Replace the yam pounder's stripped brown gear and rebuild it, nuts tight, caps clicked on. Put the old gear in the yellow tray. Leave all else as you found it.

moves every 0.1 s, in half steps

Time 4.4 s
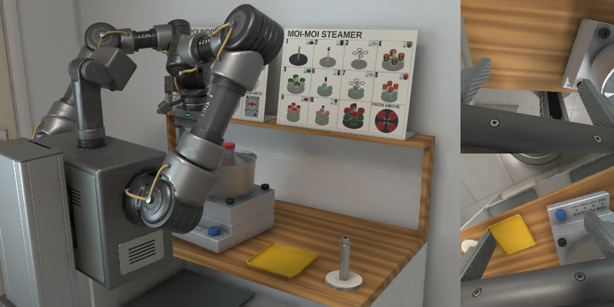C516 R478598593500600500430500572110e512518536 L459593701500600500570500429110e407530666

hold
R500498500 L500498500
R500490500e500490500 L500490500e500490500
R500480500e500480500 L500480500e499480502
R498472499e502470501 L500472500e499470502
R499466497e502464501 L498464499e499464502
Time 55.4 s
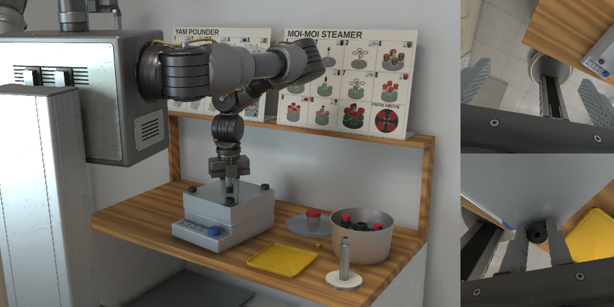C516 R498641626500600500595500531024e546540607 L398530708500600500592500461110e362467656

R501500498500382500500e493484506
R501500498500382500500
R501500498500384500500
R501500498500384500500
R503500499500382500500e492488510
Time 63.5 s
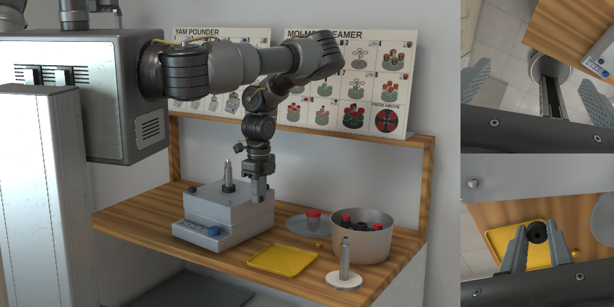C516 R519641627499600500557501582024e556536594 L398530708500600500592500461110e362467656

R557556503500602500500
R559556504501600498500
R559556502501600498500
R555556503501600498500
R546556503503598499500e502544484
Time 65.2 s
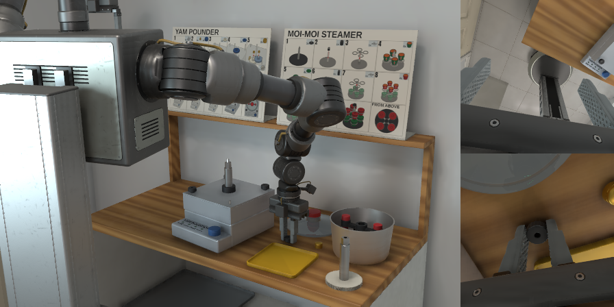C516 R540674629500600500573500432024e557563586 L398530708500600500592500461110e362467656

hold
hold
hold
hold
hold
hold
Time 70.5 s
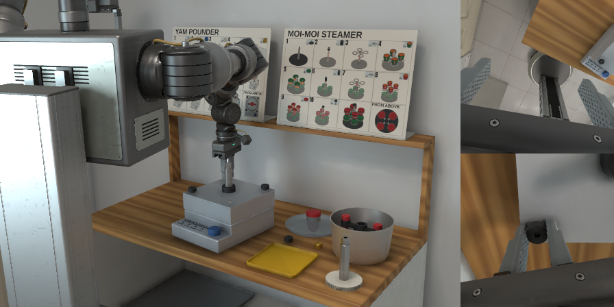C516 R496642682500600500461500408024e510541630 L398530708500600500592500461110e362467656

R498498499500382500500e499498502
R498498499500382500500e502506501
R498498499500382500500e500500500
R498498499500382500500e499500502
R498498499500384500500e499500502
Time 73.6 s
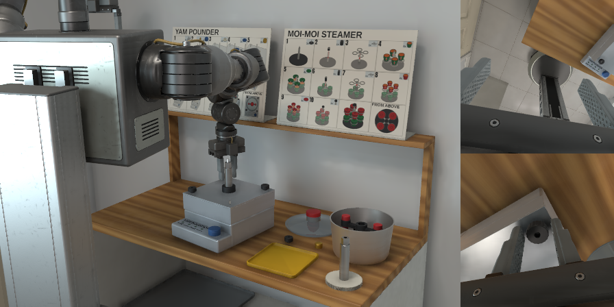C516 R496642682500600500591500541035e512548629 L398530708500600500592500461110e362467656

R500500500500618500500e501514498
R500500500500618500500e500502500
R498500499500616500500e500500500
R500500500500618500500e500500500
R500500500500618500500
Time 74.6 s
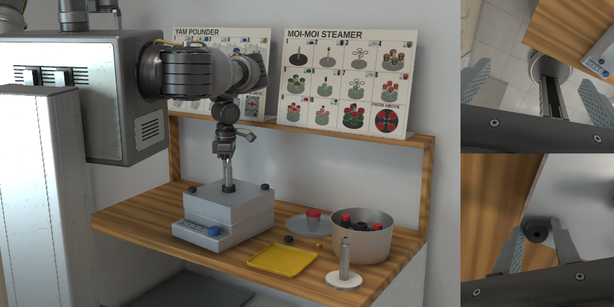C516 R496642682500600500489500401035e512550628 L398530708500600500592500461110e362467656

R500500500500618500500e498496499
R500500500500620500500e497496501
R499500497500618500500e500500500
R500498500500618500500e497498501
R500500500500590500466e498496499
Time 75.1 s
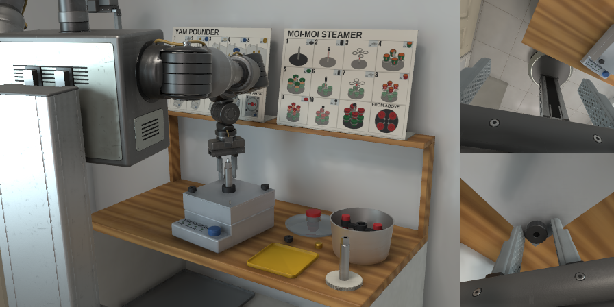C516 R496641682501600500402501478035e512550628 L398530708500600500592500461110e362467656

R500500500500544500500
hold
hold
hold
hold
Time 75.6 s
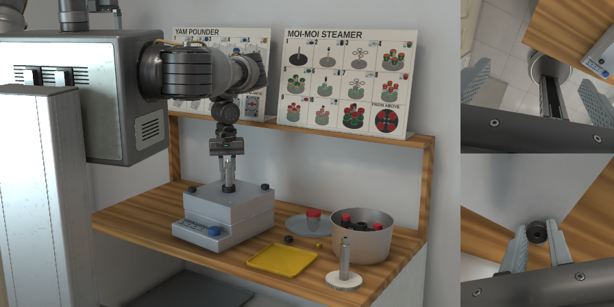C516 R496642682501600500400501497024e512549628 L398530708500600500592500461110e362467656

R498498499502472501500
R498498499499426502500
R498498499499394502500
R498498499500382500500e496470505
R498498499500384500500
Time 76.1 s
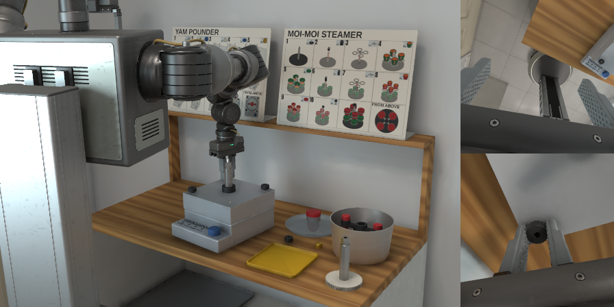C516 R496642682500600500433500426024e511545629 L398530708500600500592500461110e362467656

R498498499500382500500
R498498499500382500500
R498498499500382500500e497490503
R498498499500382500500
R498498499500382500500e499496497
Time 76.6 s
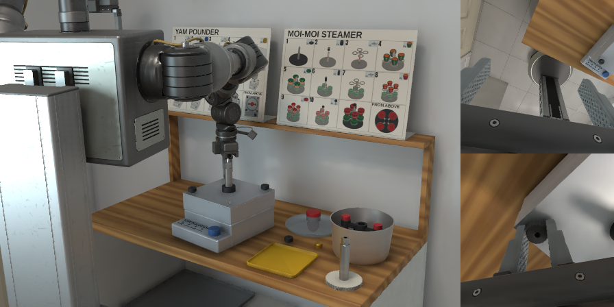C516 R496642682500600500538500407024e510540630 L398530708500600500592500461110e362467656

R498498499500382500500e503508499
R498498499500384500500
R498498499500382500500e499500502
R498498499500382500500e501502498
R498498499500384500500e501500498
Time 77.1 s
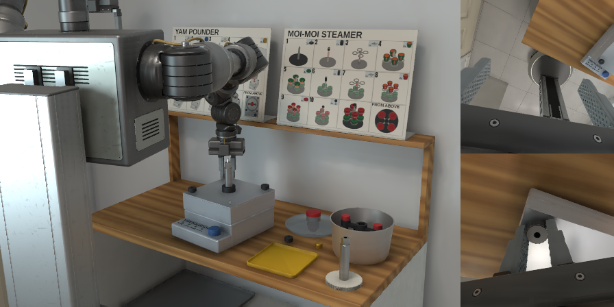C516 R496642682500600500600500492024e510541630 L398530708500600500592500461110e362467656

R498498499500382500500e499498502
R498498499500382500500e499500502
R498498499500382500500e499500502
R498498499500380500500e499502502
R498498499500382500500e499502502
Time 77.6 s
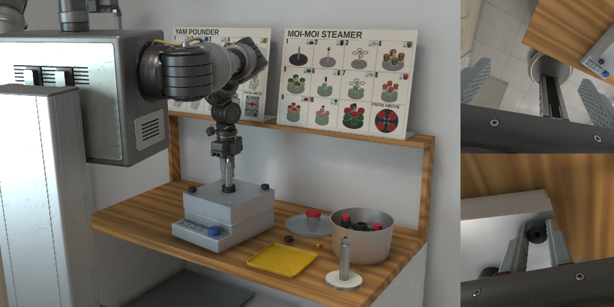C516 R496642682500600500560500580024e510541630 L398530708500600500592500461110e362467656

R498498499500384500500e497496501
R498498499500382500500e495490502
R498498499500408500511
R498498499500456500500
hold
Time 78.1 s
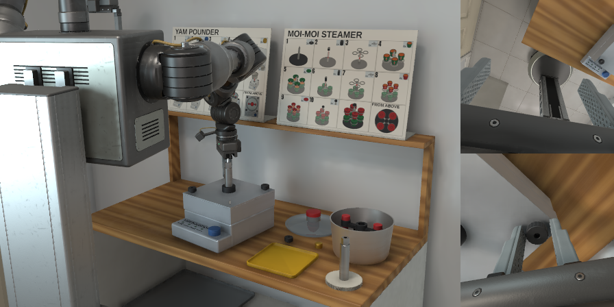C516 R496641682500600500479500598032e509539630 L398530708500600500592500461110e362467656

hold
hold
R503500499500500500500
hold
hold
R500500500
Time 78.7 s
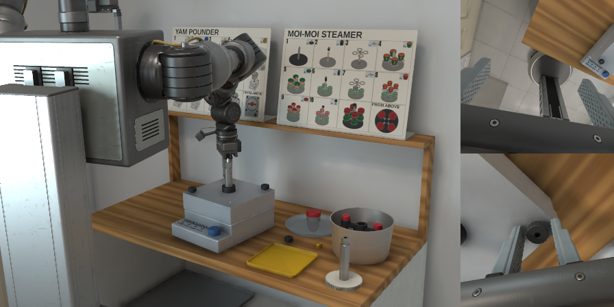C516 R496641682500600500479500598035e509538630 L398530708500600500592500461110e362467656

R500500500500526500500
R500500500500574500500
R500500500500606500500
R500500500500616500500
R500500500500618500500
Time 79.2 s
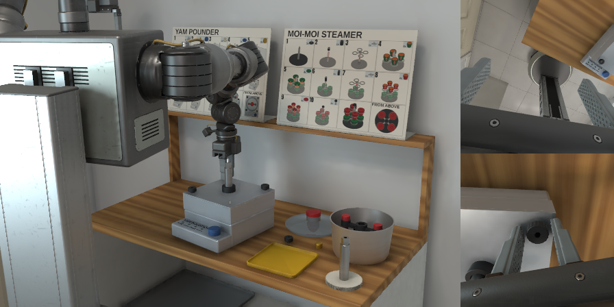C516 R496641682500600500546500589035e511543629 L398530708500600500592500461110e362467656

R500500500500618500500
R498500499500618500500
R498500499500618500500
R500500500500618500500e500512500
R503500499498616499500e496502500
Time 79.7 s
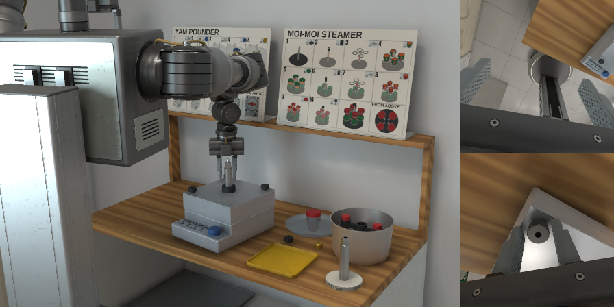C516 R496641682499600500599501486035e512549628 L398530708500600500592500461110e362467656

R500498500498618499500e499500497
R498500499500618500500e502500501
R500500500501618498500e501500498
R503498499500618500500e502500501
R501500498500618500500e499502502
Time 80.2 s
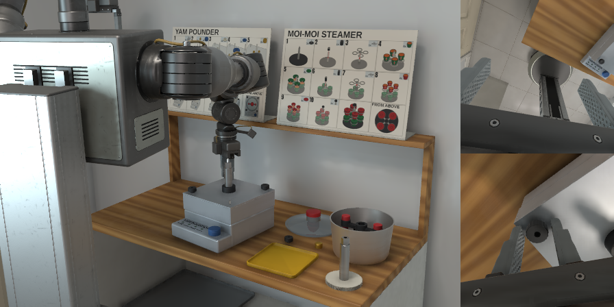C516 R496641682500600500532500405035e512550628 L398530708500600500592500461110e362467656

R500500500500616500500e500500500
R498500499500618500500e499500502
R500500500500618500500e500502500
R500500500500618500500e501500498
R500500500500618500500e497502501
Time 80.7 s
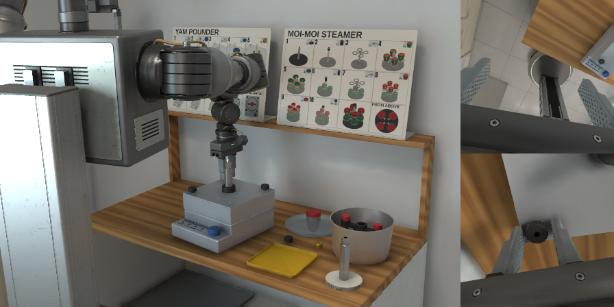C516 R496642682500600500429500430035e512550628 L398530708500600500592500461110e362467656

R500498500500618500500e497496501
R498500499500618500500e498498499
R498500499500590500466e501498498
R501500498500544500500
hold
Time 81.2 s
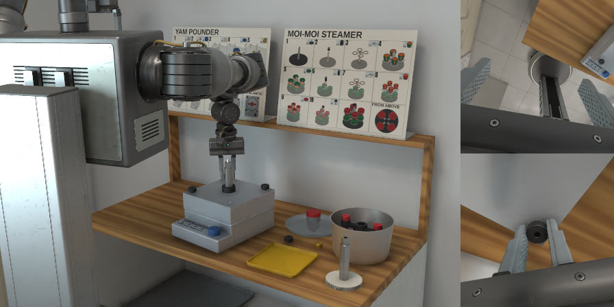C516 R496641682501600500400501497024e512549628 L398530708500600500592500461110e362467656

hold
R498498499500474500500
R498498499500426500500
R498498499499394502500
R498498499499384502500e493468506
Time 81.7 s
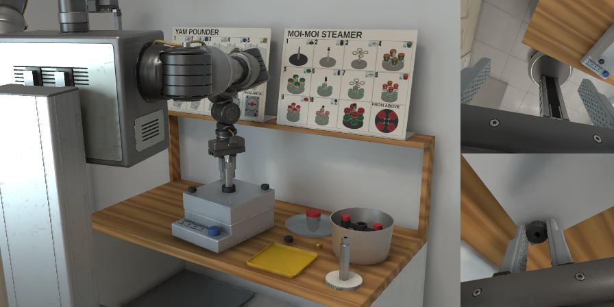C516 R496641682500600500413500451024e512547629 L398530708500600500592500461110e363467656

R498498499500384500500
R498498499500380500500
R498498499500380500500
R498498499500382500500e497490503
R498498499500382500500e500500500
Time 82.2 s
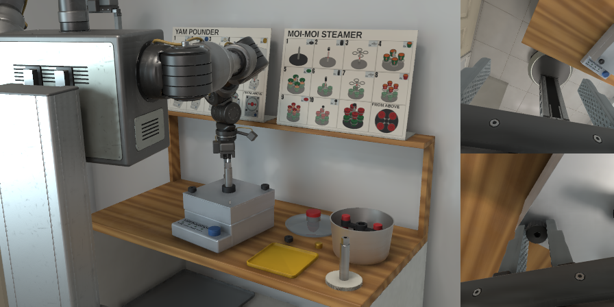C516 R496641682500600500516500401024e510541630 L398530708500600500592500461110e362467656

R498498499500382500500e499502502
R498498499500384500500e497498501
R498498499500382500500e497498501
R498498499500384500500e499498497
R498498499500382500500e499502502
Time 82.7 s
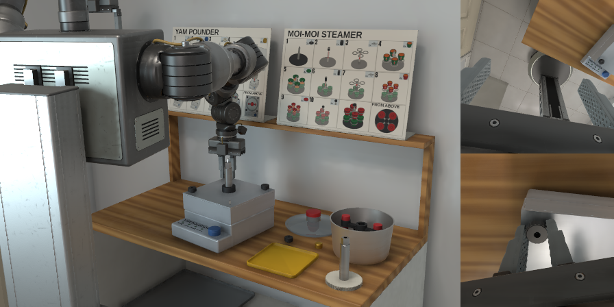C516 R496641682500600500595500470024e510540630 L398530708500600500592500461110e362467656

R498498499500382500500e499502502
R498498499500380500500e498498499
R498498499500380500500e499498497
R498498499500382500500e500502500
R498498499500382500500e500502500
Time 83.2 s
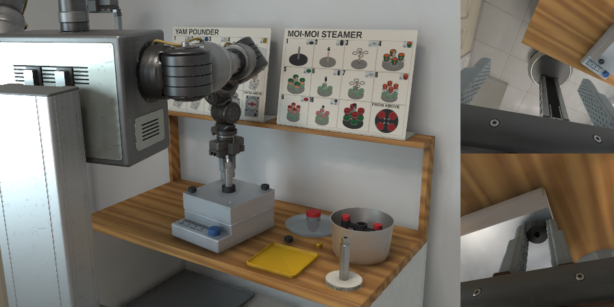C516 R496641682500600500568500573024e510541630 L398530708500600500592500461110e362467656

R498498499500384500500e499500502
R498498499500384500500
R498498499500380500500
R498498499500408500510
R498498499500456500500
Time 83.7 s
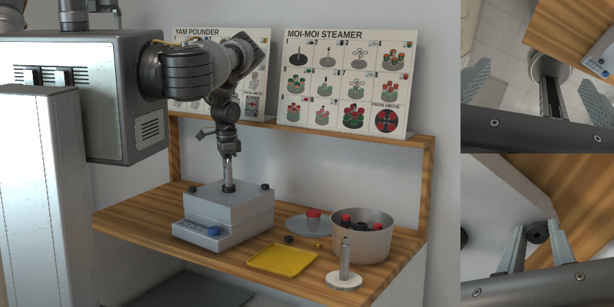C516 R496641682500600500480500598034e508537631 L398530708500600500592500461110e362467656

hold
hold
hold
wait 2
R500500500
hold
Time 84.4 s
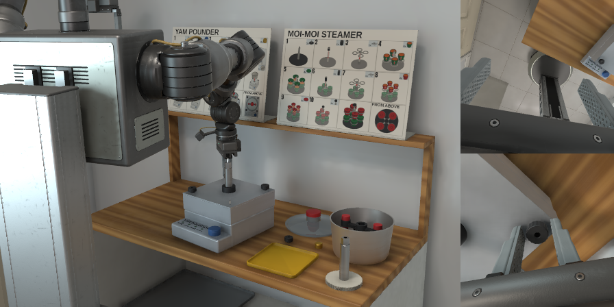C516 R496641682500600500479500598034e508537631 L398530708500600500592500461110e362467656

R500500500500526500500
R500500500500574500500
R501500498500606500500
R501500498500616500500
R500500500500618500500
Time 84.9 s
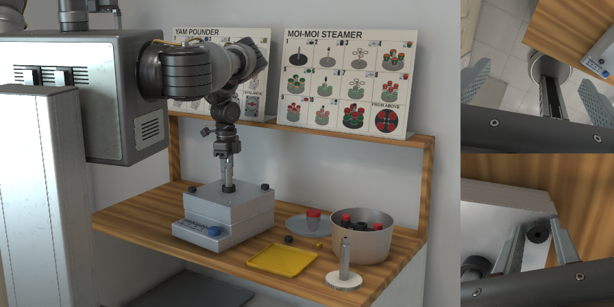C516 R496641682500600500546500589034e510541630 L398530708500600500592500461110e362467656

R500500500500618500500
R500500500500618500500
R500500500500618500500
R500500500500618500500
R501500498500618500500e503516499
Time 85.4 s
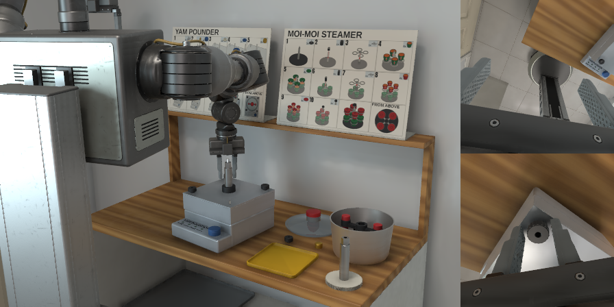C516 R496641682500600500600500497034e512549628 L398530708500600500592500461110e362467656

R501500498500616500500e502504501
R500500500500616500500e503498499
R498500499500618500500e502496501
R500500500500620500500e499500502
R500498500500620500500e499500502
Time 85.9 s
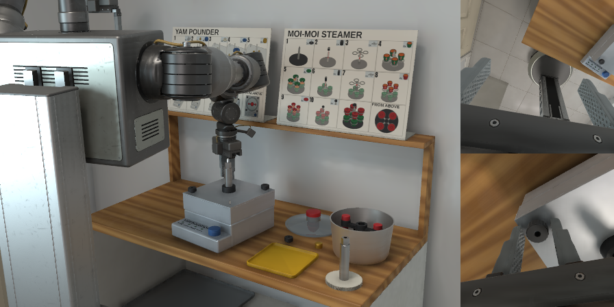C516 R496641682499600500542500409034e513549628 L398530708500600500592500461110e362467656

R500500500500618500500e500502500
R500500500500616500500e499500502
R501500498500616500500e499498504
R501500498500616500500
R500500500500618500500e497504503
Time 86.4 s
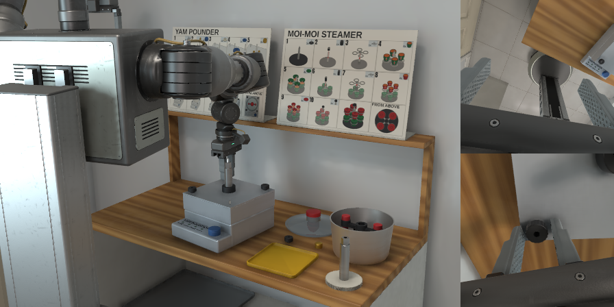C516 R496641682500600501437501422034e513550628 L398530708500600500592500461110e362467656

R500500500500618500500e496496505
R500498500500616500500e499494502
R498500499499590502466
R500500500500544500500
R501500498500512500500
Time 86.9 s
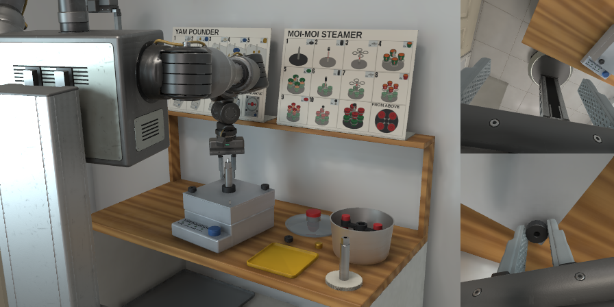C516 R496641682500600500400500497024e512550628 L398530708500600500592500461110e362467656

hold
R499500497500472500500
R498500499500426500500
R498500499500394500500e496472505
R498500499500382500500
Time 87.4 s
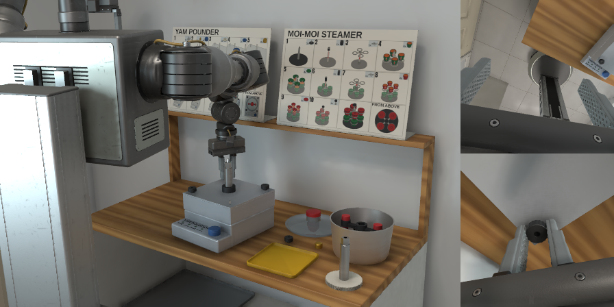C516 R496641682500600500407500463024e512547629 L398530708500600500592500461110e362467656

R498500499500380500500
R498500499500380500500
R500500500500382500500
R500500500500384500500
R500500500500384500500e495490502
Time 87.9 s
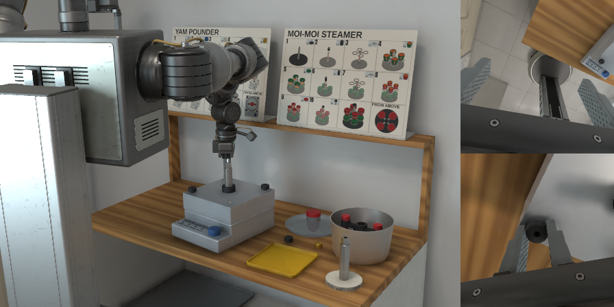C516 R496641682500600500494500400024e510540630 L398530708500600500592500461110e362467656

R500500500500384500500e501502498
R500500500500382500500e501502498
R500500500500382500500e500504500
R500500500500382500500e499504502
R500500500500382500500e499502502
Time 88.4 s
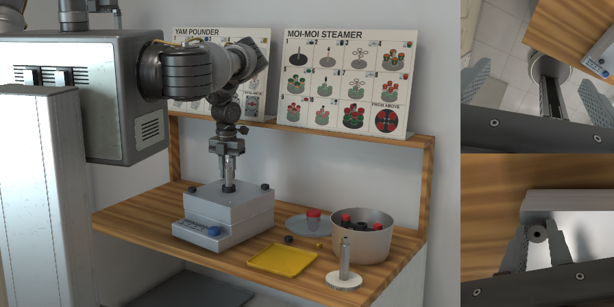C516 R496641682500600500587500450024e510541630 L398530708500600500592500461110e362467656

R500500500500382500500e497498501
R500500500500380500500e497496501
R498500499500380500500e499502502
R497500501500384500500e498504499
R497500501500382500500e496498500
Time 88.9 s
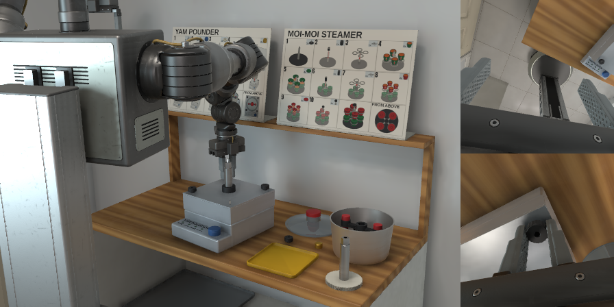C516 R496641682500600500577500564024e510540630 L398530708500600500592500461110e362467656

R498500499500382500500e498498499
R498500499500382500500e500498500
R498500499500382500500
R498498499500408500500
R498496499499456502500
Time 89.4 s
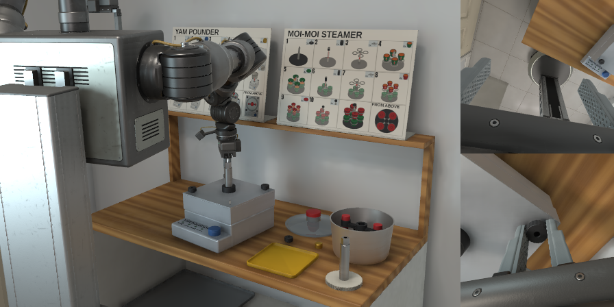C516 R496641682501600500484500599024e509538630 L398530708500600500592500461110e362467656

R498494499
R498496499500500500500
hold
hold
R498486499
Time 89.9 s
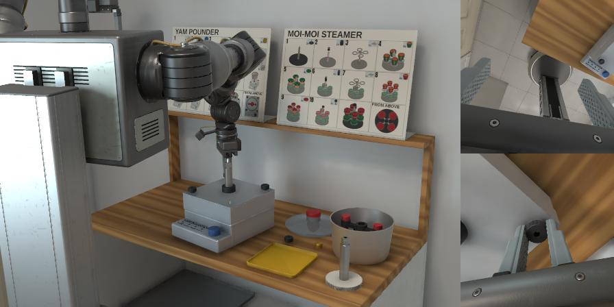C516 R496640682500600500479500598024e509537630 L398530708500600500592500461110e362467656

R498470499500504500500
R494454498500524500500
R489452496500548500500
R464474492500570500500
R440504489500584500500
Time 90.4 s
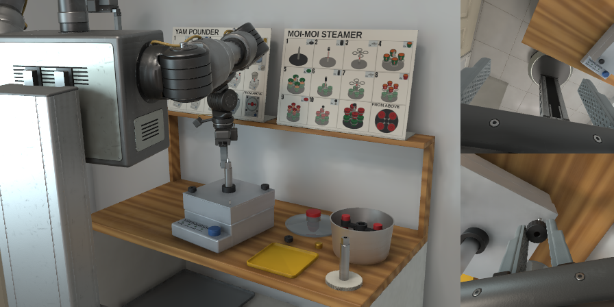C516 R493631682500600500504500600024e511532630 L398530708500600500592500461110e362467656

R418530485500594500500
R405544484500598500500
R400556482500602500500
R402560480500604500500
R405562479500604500500
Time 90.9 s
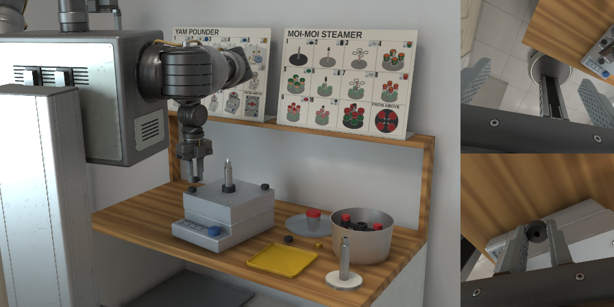C516 R470642677500600500581500558024e500548632 L398530708500600500592500461110e362467656

R407564480500604500500
R410566482502604501500
R416570484502604501500
R442574490500594500500
R468574494500582500500
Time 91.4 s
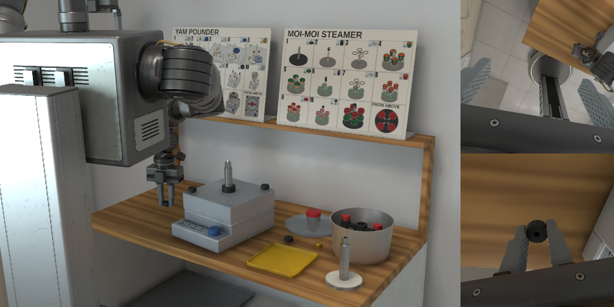C516 R445662672499600499591500459024e481568630 L398530708500600500592500461110e362467656

R488562497501560498500
R498544499503538499500
R502528501502518501500
R502518501
R500510500
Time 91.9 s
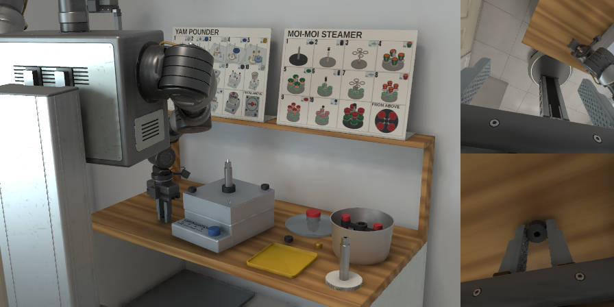C516 R444673672499600500573500432024e474576627 L398530708500600500592500461110e362467656

hold
R500502500
hold
R500500500
hold
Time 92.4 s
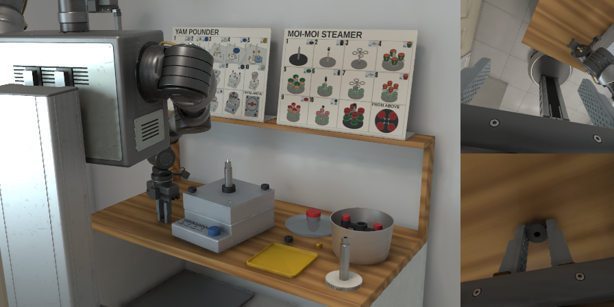C516 R444674672500600500573500432024e474576627 L398530708500600500592500461110e362467656

hold
hold
R502500501500500500522
hold
hold
hold
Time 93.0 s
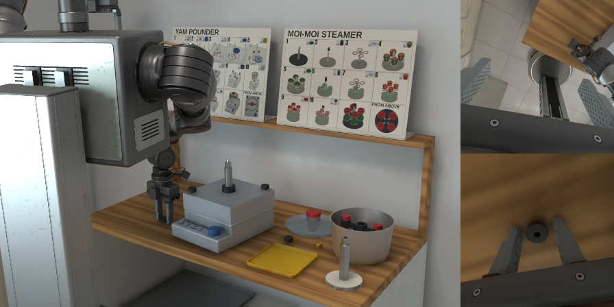C516 R444674672500600500573500432040e474576627 L398530708500600500592500461110e362467656

hold
hold
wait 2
R500488500
R498474499500502500504
R500464500500506500500
